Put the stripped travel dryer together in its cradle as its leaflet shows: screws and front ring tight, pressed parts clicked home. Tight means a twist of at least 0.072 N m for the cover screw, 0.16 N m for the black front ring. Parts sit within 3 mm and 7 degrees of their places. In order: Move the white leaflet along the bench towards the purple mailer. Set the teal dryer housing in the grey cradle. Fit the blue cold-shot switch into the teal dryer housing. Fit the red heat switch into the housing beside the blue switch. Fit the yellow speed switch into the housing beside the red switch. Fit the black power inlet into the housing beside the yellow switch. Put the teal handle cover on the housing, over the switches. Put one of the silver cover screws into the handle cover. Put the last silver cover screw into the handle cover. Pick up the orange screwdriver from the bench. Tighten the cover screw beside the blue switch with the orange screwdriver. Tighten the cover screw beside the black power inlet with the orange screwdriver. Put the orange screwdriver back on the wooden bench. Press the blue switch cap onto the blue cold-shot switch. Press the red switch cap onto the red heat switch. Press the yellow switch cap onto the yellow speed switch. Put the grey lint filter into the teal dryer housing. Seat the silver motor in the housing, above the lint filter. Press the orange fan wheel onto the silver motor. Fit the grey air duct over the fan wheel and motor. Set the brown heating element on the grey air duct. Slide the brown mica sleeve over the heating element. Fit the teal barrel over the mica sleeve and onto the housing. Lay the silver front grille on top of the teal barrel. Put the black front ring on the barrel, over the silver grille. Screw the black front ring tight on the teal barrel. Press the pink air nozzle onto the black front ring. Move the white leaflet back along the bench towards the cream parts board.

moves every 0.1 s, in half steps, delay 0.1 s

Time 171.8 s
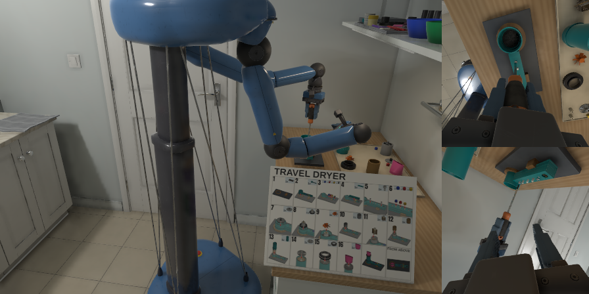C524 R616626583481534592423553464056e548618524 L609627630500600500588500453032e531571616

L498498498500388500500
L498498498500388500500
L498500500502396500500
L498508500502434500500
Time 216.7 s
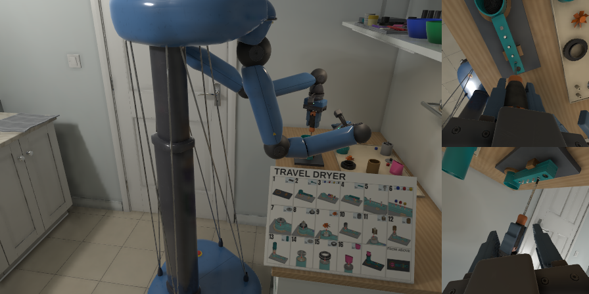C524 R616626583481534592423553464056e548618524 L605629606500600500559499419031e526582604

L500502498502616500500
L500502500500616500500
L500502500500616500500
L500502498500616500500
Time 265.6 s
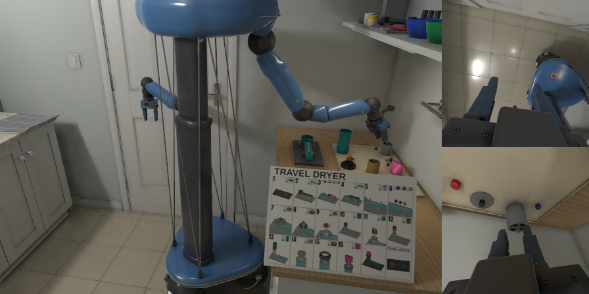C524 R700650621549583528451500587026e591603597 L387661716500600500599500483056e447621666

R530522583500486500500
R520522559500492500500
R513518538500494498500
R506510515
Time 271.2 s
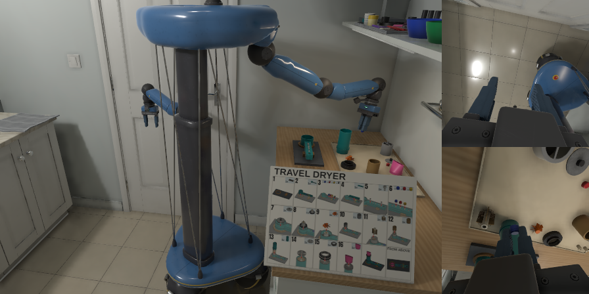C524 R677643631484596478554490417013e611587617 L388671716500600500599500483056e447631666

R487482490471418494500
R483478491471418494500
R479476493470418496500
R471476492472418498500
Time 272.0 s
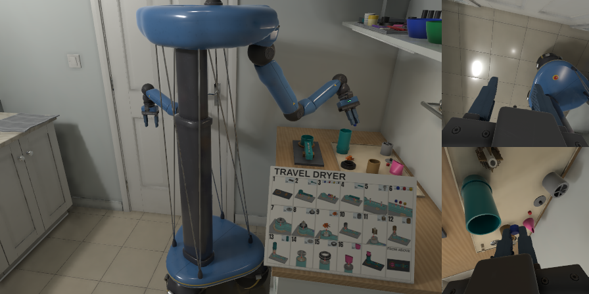C524 R662634628537581454591477534013e578618616 L388671716500600500599500483056e447631666

R406506494480418509500
R392518492482424512500
R382530491486434512500
R380538492492446513500
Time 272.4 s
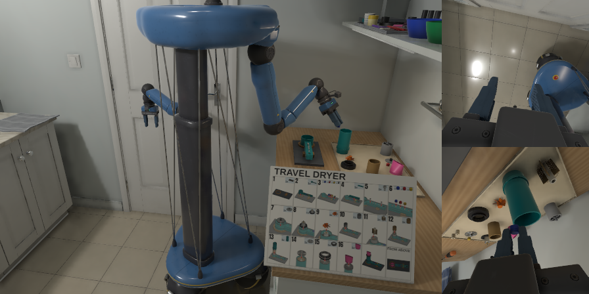C524 R639637626553579470558492581013e552629602 L387671716500600500599500483056e447631666

R380546490494462511500
R386548489497478510500 L500500500
R404546490497490510500
R426542493499498508500
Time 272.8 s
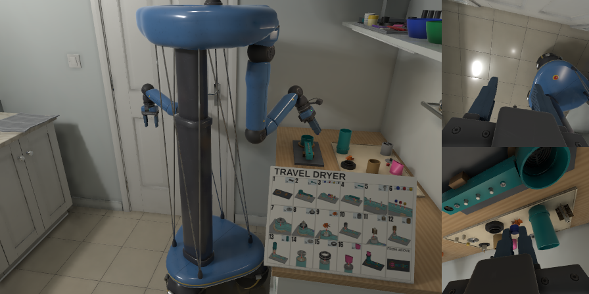C524 R617646624553582477542498591013e535631590 L387671716500600500599500483056e447631666

R456536496
R480528497500502502500
R492516499500502502500
hold
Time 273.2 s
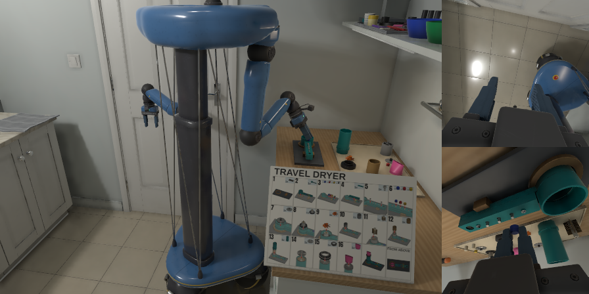C524 R609653624551583476542500591013e528630582 L387671716500600500599500483056e447631666

hold
R500500500
hold
R502500498
R505502497
R503510496
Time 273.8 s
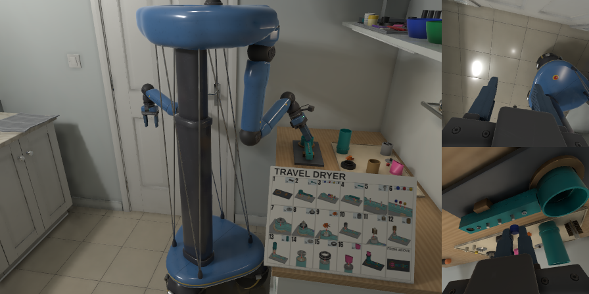C524 R609653623550583476542500591013e528630582 L387671716500600500599500483056e447631666

R500516498
R500516500
R500512500
R500508500
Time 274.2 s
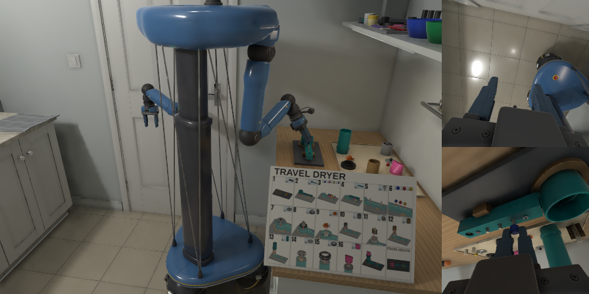C524 R609656623550583476542500591013e527630581 L387671716500600500599500483056e447631666

R500504500
R500504500
R500506500
hold
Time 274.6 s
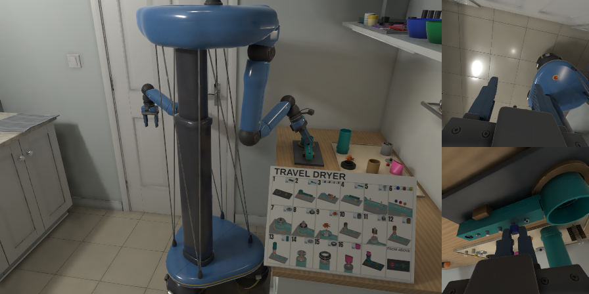C524 R609658623551583476542500591013e527630581 L387671716500600500599500483056e447631666

R500502500
hold
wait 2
R500504500
R500510500
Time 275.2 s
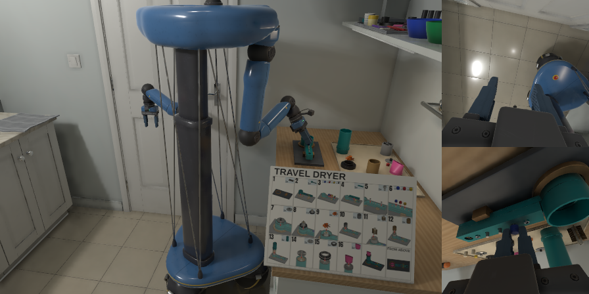C524 R610658623551583476542500591013e527630580 L387671716500600500599500483056e447631666

R500512500
R498516500
R500518500
R502502500500500500500
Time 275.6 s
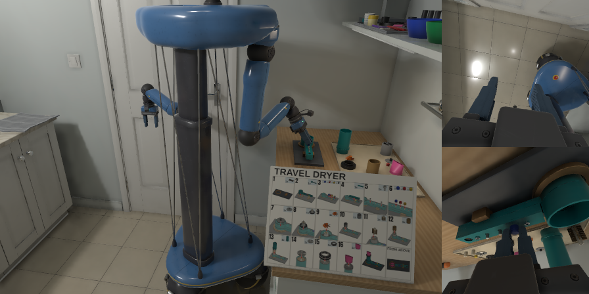C524 R609659623552582476542499591013e527630580 L387671716500600501599500483056e447631666

R502502500500500502500
R502502500
hold
hold
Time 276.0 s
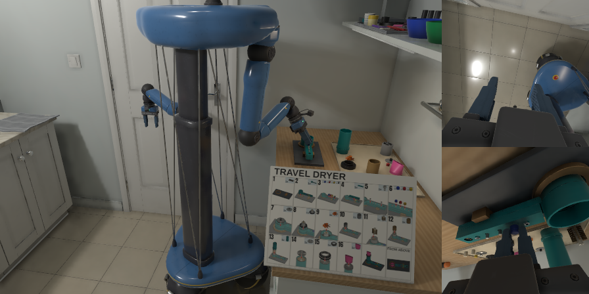C524 R610659623551582476542500591013e527630580 L387671716500600500599500483056e447631666

hold
R500500500502500502500
R500498500
R500492500
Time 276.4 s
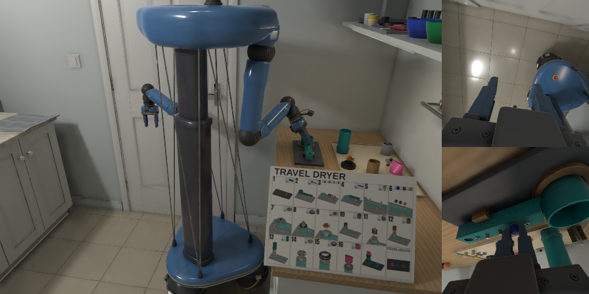C524 R609659623551583477542500591013e527630580 L387671716500600500599500483056e447631666

R500488500
R500492500
R500496500
hold
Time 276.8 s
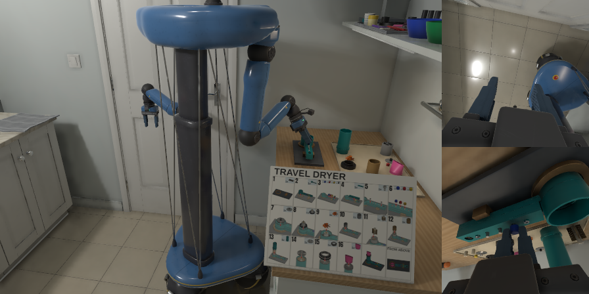C524 R609657623550583477542500591013e527630581 L387671716500600500599500483056e447631666

hold
R500504500
R500510500
R500508500
R498506500500500500510
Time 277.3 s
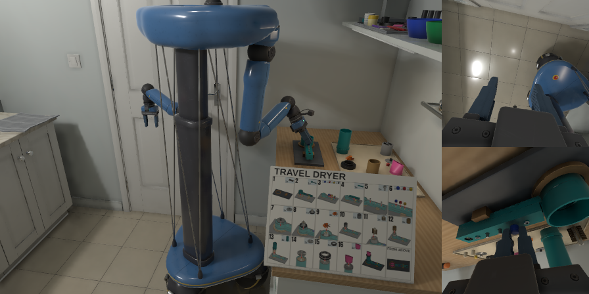C524 R610658623551583477542500591013e527630580 L387671716500600500599500483056e447631666

R500502500500500500509
R500502500
hold
hold
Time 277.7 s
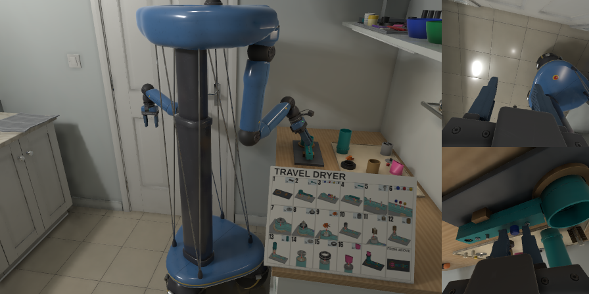C524 R610659623551583477542500591022e527630580 L387671716500600500599500483056e447631666

hold
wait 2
R500480500
R504460499
R519456493
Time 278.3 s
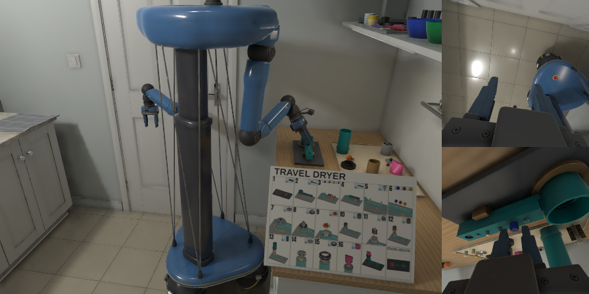C524 R610655623551583477542499591022e528630581 L387671716500600500599500483056e447631666

R537460485500502502504
R567470473500504502500
R592480463500506502500
R607488459501508504500
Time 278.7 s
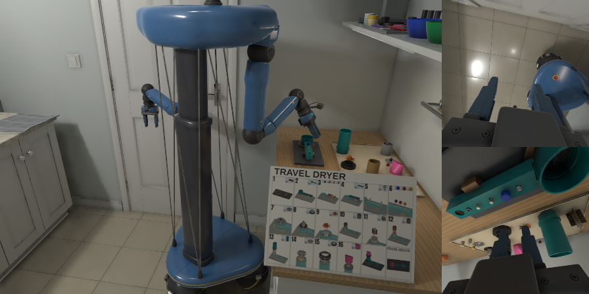C524 R621648619549584476544500590022e532631587 L387671716500600500599500483056e447631666

R614492456503510505500
R616494454503512505500
R616498454501512504500
R616504454501512504500
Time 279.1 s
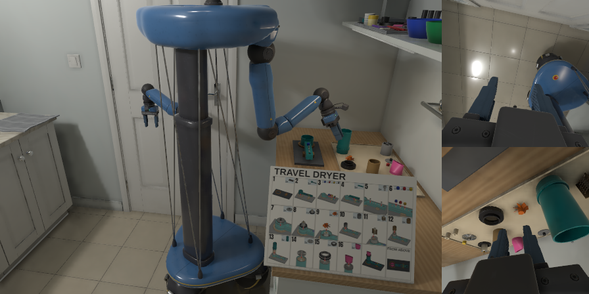C524 R649647608543586474552500585026e556629598 L387671716500600500599500483056e447631666

R616508454503514505500
R614514454503514505500
R614518456504512503500
R613522458504510503500
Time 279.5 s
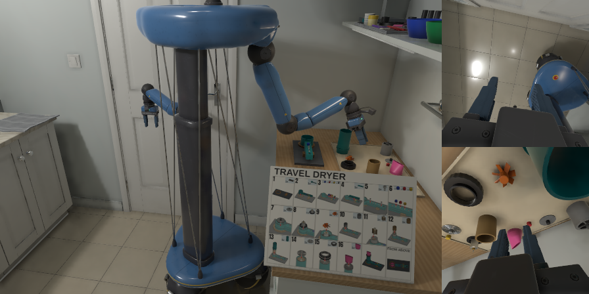C524 R675650597537589472560500580026e578621599 L387671716500600500599500483056e447631666

R607526459504508503500
R592528465502506500500
R571530472502504500500
R545542484
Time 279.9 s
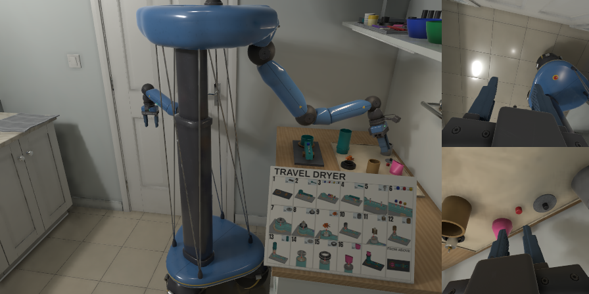C524 R693655590533590472564500577026e593612598 L388671716500600500599500483056e447631666

R521552495
R506546501
R500530502
R500514502
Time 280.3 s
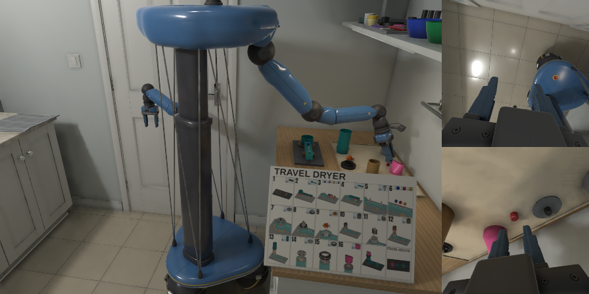C524 R698665588533590472564500576026e599607597 L387671716500600500599500483056e447631666

hold
hold
R500510502
R502520502
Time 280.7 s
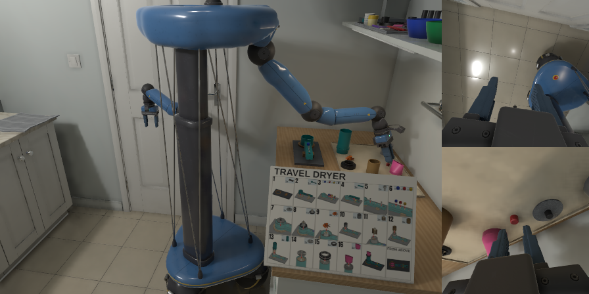C524 R698667588534590472564500577026e599607597 L387671716500600500599500483056e447631666

R502524500
R500520500
R498514500
R500508500
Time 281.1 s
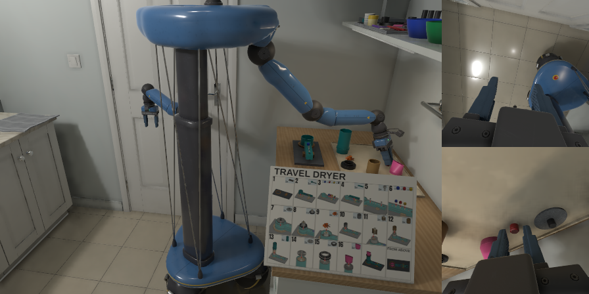C524 R698671589534590472564500577026e600606598 L388671716500600500599500483056e447631666

R500504500
hold
R498500500500500500474
hold
hold
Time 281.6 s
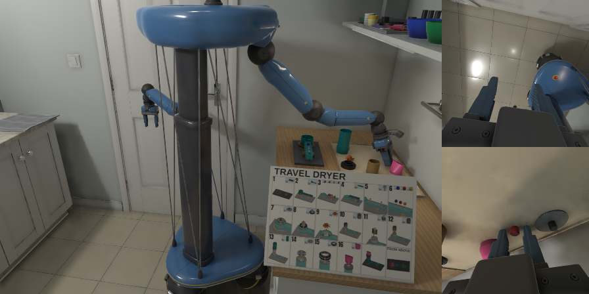C524 R698672589534590472564500577026e600606598 L387671716500600500599500483056e447631666

hold
hold
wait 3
R500496500 L500496500
R500484500e502482500 L500484500e500484500
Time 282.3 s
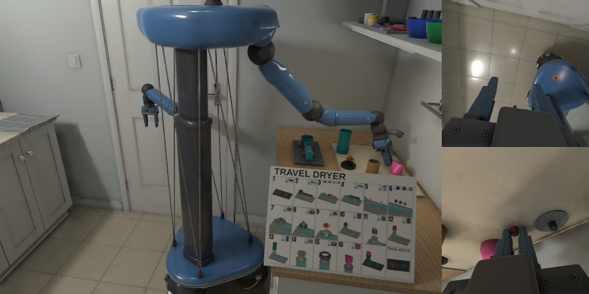C524 R698672589534590472564500577014e600606598 L387671716500600500599500483056e447631666

R500468500e502464500 L500466500e500466500
R500454500e500456500 L498454500e500458500
R498448500e498460500 L500448500e498458502
R500450500e500460500 L500452500e498458502
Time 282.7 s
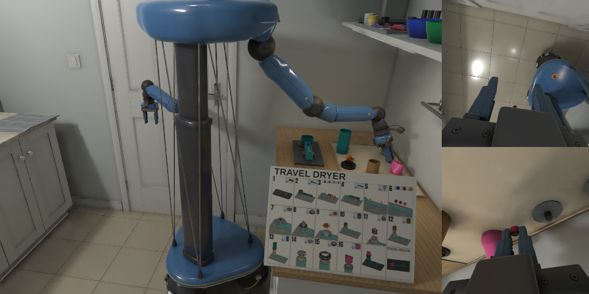C524 R698664589534590472564500577014e599598598 L387663716500600501599500483056e447622666

R500456500e502458500 L500458500e500460500
R500460500e502458500 L500460500e500460500
R500464500e502458500 L500464500e500460498
R500476498e504458501 L500476500e502462498
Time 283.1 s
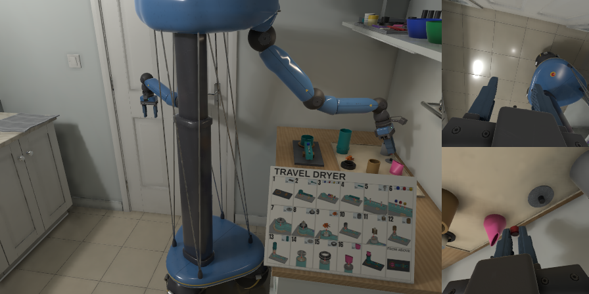C524 R698654589534590472564500577014e600589598 L387653716500600501599500483056e447613667

R500490498
hold
hold
hold
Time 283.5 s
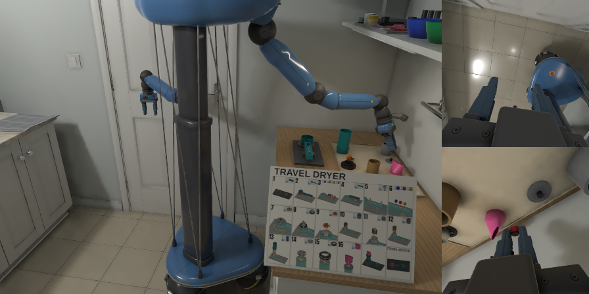C524 R698652588534590472564500577014e600586597 L388651716500600500599500483056e447611666

hold
R481494507500502500500
R458488514
R432482520500504500500
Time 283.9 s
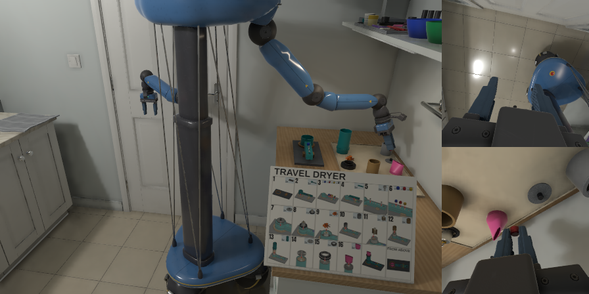C524 R695651590533590472565500576014e598588598 L388651716500600500599500483056e447611666

R409478527500506500500
R392480533498508500500
R382482535498512502500
R379486537500512502500
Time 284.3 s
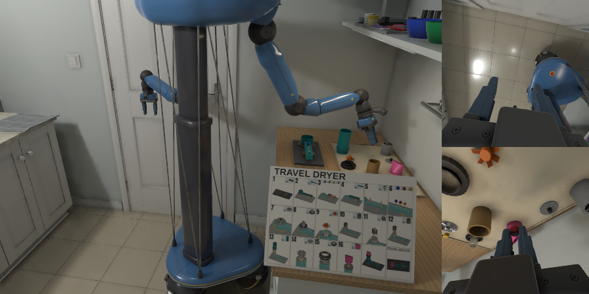C524 R671646597532590469569500572014e575603599 L387651716500600500599500483056e447611666

R379492537500512502500
R378498535500514502500
R378502535500514502500
R377508537500514500500
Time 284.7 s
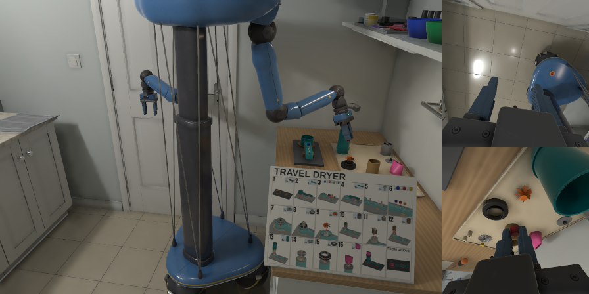C524 R644645605529590467576500565014e554609598 L387651716500600500599500483056e447611666

R379512537500514500500
R384516535502512502500
R390518534502508502500
R409522529500506502500
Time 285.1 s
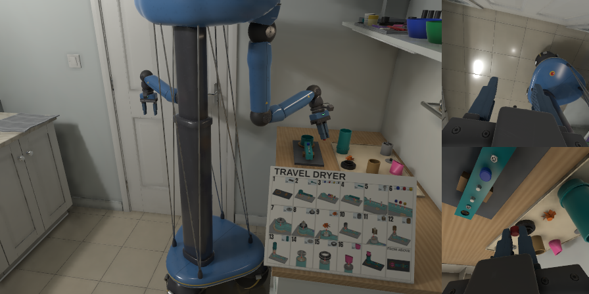C524 R619648613526590465581499559014e537611591 L387651716500600500599500483056e447611666

R430524522500504502500
R456524514
R479522507502502500500
R492514503
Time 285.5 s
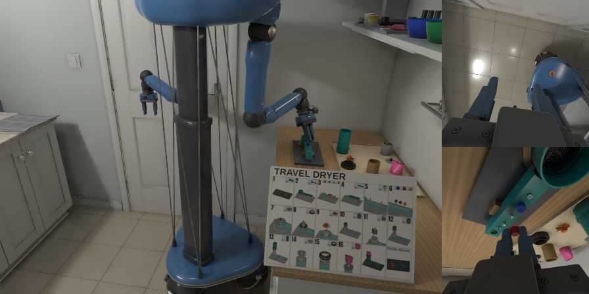C524 R608653616525590464582500557014e532611587 L387651716500600500599500483056e447611666

hold
R500500500
hold
R500500500
R500508500
R500516500
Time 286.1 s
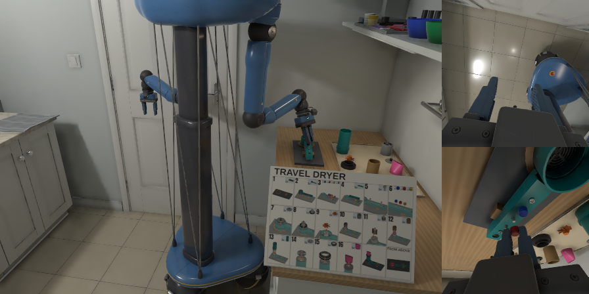C524 R608654616525590464582499557014e532611587 L387651716500600500599500483056e447611666

R500516500
R500512500
R500506500
R500504498
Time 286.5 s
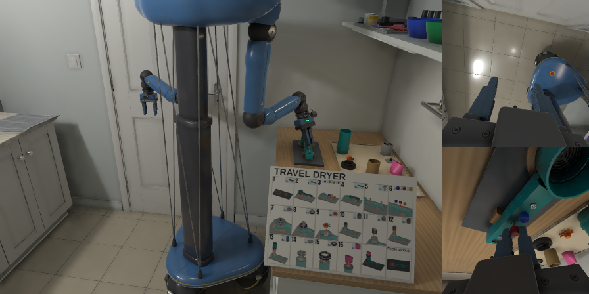C524 R608657616525590464582500557014e532611587 L387651716500600500599500483056e447611666

R500506498
R500506500
hold
hold
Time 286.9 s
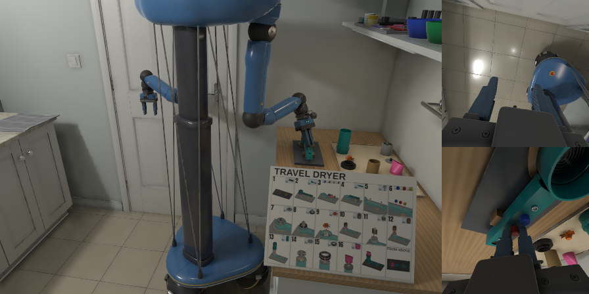C524 R608658616525590464583499556014e531611587 L387651716500600500599500483056e447611666

R500500500
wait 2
R500504500
R500510500
R500512500
